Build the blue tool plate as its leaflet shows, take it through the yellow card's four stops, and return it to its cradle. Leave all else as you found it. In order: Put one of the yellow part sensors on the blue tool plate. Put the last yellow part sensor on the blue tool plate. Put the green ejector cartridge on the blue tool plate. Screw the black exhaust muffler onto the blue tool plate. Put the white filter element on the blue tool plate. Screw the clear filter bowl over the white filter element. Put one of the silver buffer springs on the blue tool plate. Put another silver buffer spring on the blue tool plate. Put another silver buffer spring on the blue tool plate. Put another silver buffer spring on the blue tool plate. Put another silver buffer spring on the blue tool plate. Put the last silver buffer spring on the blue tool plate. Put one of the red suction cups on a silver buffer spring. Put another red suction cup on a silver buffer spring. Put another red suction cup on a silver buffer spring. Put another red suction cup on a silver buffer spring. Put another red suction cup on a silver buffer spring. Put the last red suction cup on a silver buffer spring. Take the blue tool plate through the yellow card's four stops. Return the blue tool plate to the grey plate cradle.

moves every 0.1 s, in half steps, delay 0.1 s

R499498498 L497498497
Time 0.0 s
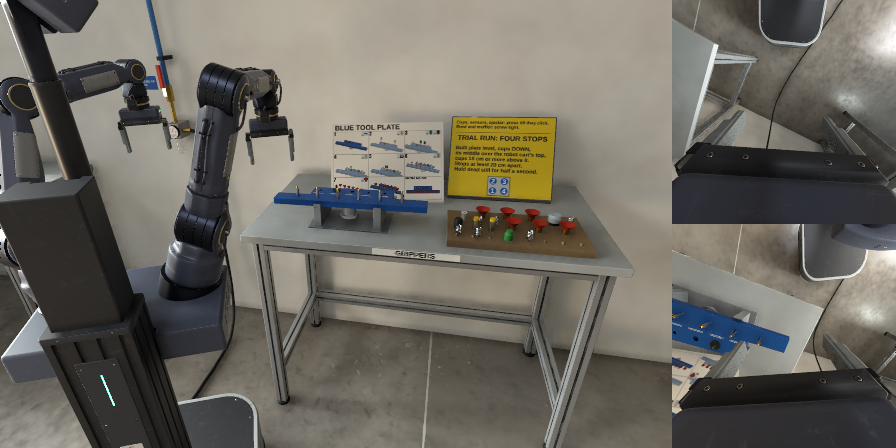C527 R451594553500600500402500481110e443528475 L353584564500600500402500481110e315532496

B500498499
B500492496
B501483492
R503500497 B502474488
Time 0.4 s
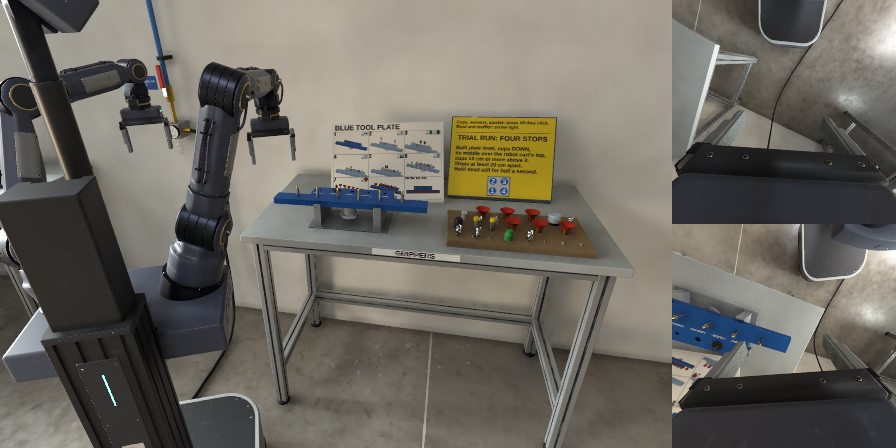C527 R453594553500600500402500482110e444528475 L355584564500600500402500482110e316532496

B502466483
L504500499 B501459480
B501451476
B502444473
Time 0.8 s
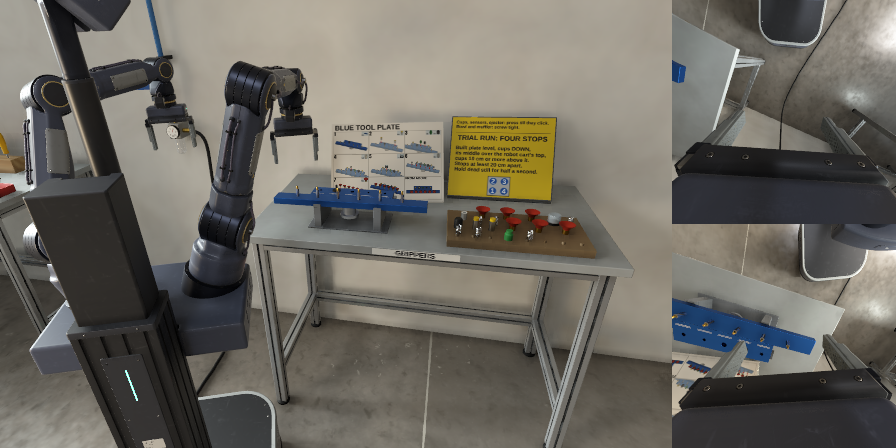C527 R472594552500600500401500487110e458528475 L375584568500600500401500487110e331532501

B502439470
B502434468
B502432467
B502430466
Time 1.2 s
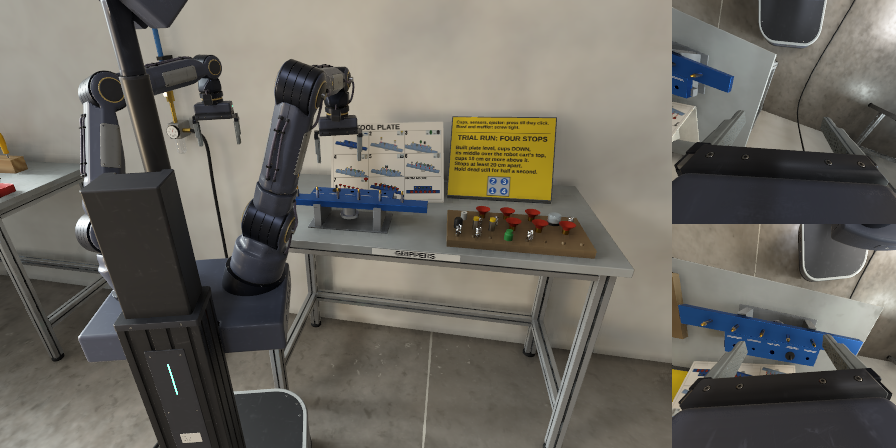C527 R507594547500600500400500496110e484528472 L412584573500600500400500496110e360532509

B502426464
B502426464
B502426464
B502429465
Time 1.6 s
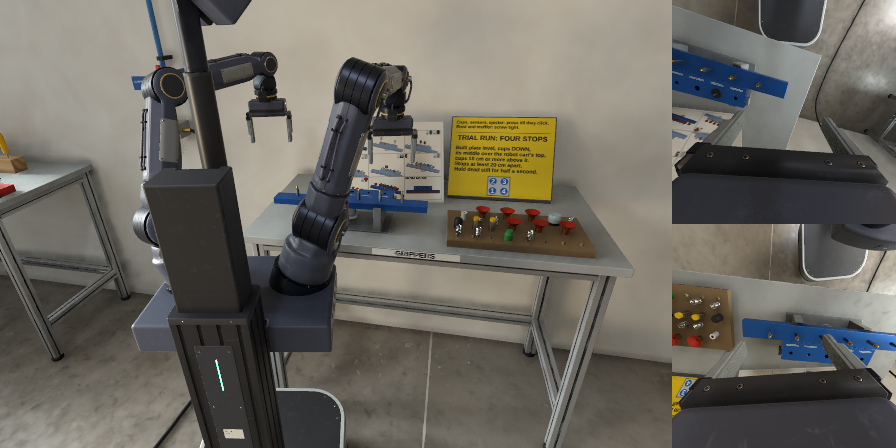C527 R546594538500600500400500506110e515528466 L454584573500600500400500506110e395532516

B502430466
B502435468
B502439470
B502446474
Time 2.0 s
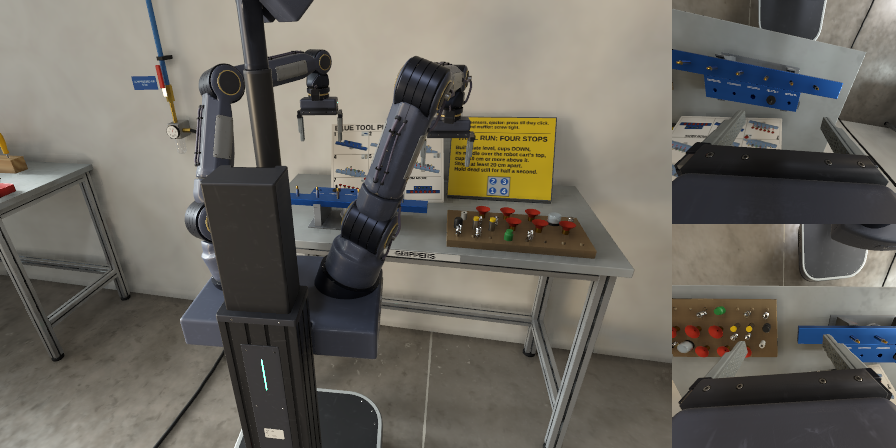C527 R581594526499600500401500516110e544528457 L493584570500600500401500516110e430532518

B502450476
B502458480
B501465483
B501474487
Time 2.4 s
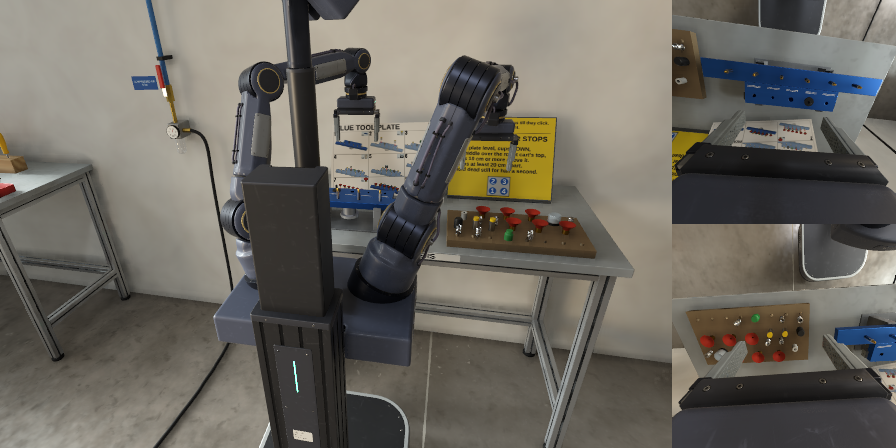C527 R604594516500600500403500522110e564528449 L519584566500600500403500522110e455532518

B501483491
B501492496
hold
hold
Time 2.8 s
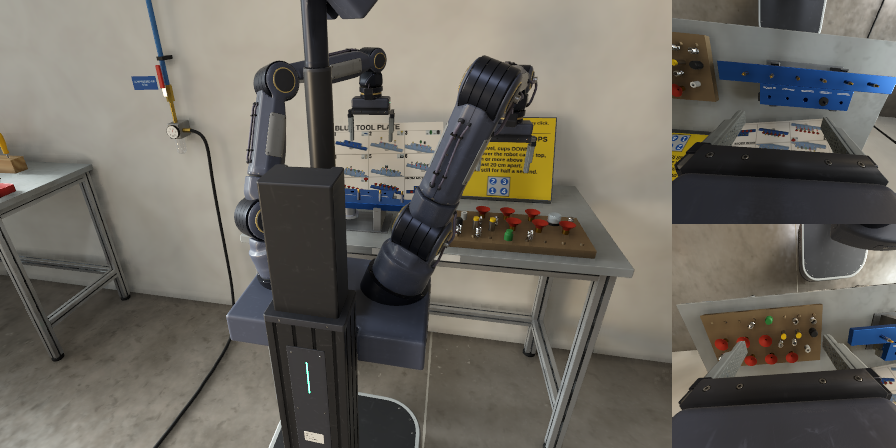C527 R611594513500600500403500524110e571528446 L527584564500600500403500524110e464532518

hold
hold
L499498498
Le491504515
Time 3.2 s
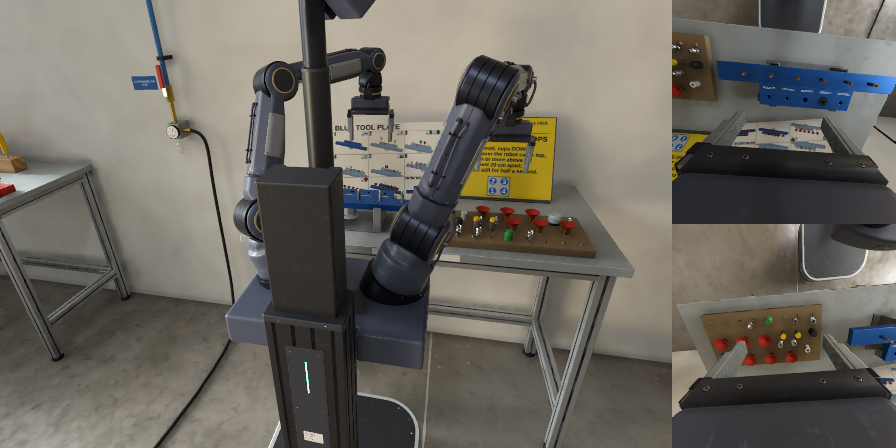C527 R611594513500600500403500524110e571528446 L527584564500600500403500524110e464532518

Le483510527
Le481512531
Le483512529
Le484514531
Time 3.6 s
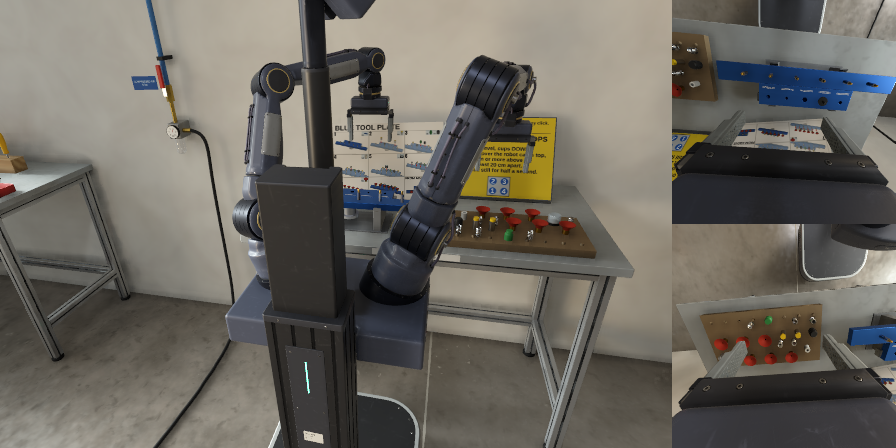C527 R611594513500600500403500524110e571528446 L527584564500600500403500524110e461534522

R496498498 Le485516533
Le487518531
Le487518531
Le488520533
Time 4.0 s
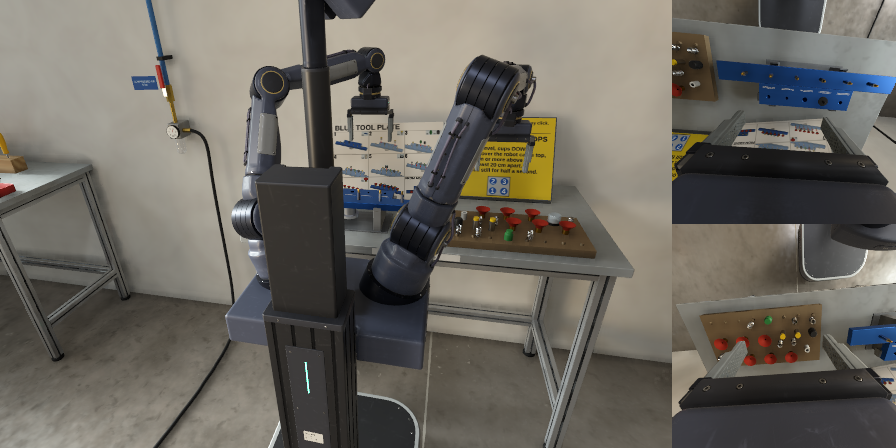C527 R611594513500600500403500524110e571528446 L527584564500600500403500524110e458537528

R502500506 L489500496497500500500e483516527
R513504523 L469500487493498501500e472506513
R525510544 L441498478487496500500
R540516565 L414498470484496500500
